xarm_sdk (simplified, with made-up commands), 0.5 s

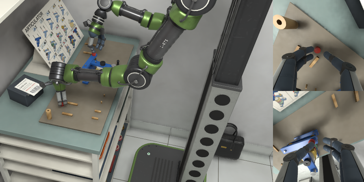R 513 -163 1009, 0 2 -100, -37 -93 -2, 22, tips 0 -20 147, 12 20 147, -12 20 147. L 589 141 904, 0 0 -100, 51 -86 0, 26, tips 0 22 145, 12 -21 146, -12 -21 147. Base. Camera 102 1089 1947, 10 -72 -68, -97 -21 8
right.set_servo_cartesian([513.2, -162.5, 1008.8, -179.0, 0.1, -21.4])
right.set_gripper_position(151)
right.move_thumb(0.0, -19.8, 146.7)
right.move_index(11.5, 19.9, 146.5)
right.move_middle(-11.5, 19.7, 146.8)
left.set_servo_cartesian([588.5, 140.8, 904.4, 179.9, 0.1, 30.5])
left.set_gripper_position(173)
left.move_thumb(0.0, 22.2, 145.4)
left.move_index(11.5, -20.7, 146.3)
left.move_middle(-11.5, -20.6, 146.6)
base.move(0.0, 0.0, 0.0)

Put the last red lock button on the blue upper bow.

right.set_servo_cartesian([471.7, -186.5, 1001.6, -179.6, 0.1, -19.2])
right.set_gripper_position(149)
right.move_thumb(0.0, -20.7, 145.4)
right.move_index(11.5, 18.9, 146.5)
right.move_middle(-11.5, 18.7, 146.8)
left.set_servo_cartesian([587.9, 140.8, 886.4, 179.9, 0.0, 30.5])
left.set_gripper_position(96)
left.move_thumb(0.0, 15.2, 145.4)
left.move_index(11.5, -15.4, 146.4)
left.move_middle(-11.5, -13.8, 146.6)
base.move(0.0, 0.1, 0.0)
